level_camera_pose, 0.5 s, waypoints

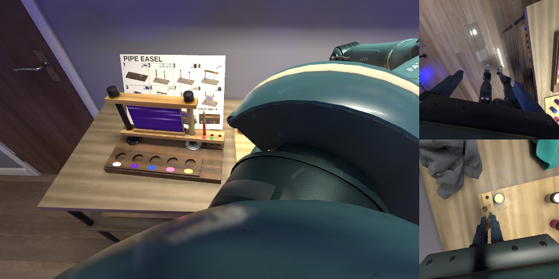R 464 450 561, 26 96 -1, -3 -1 -100, 8. L -388 256 -33, 0 100 0, 56 0 83, 110. Base. Head -56 48. Camera 593, 0 74 67, 100 0 0
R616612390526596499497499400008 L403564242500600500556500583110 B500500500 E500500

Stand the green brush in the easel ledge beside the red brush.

R610595389527596495484499401000
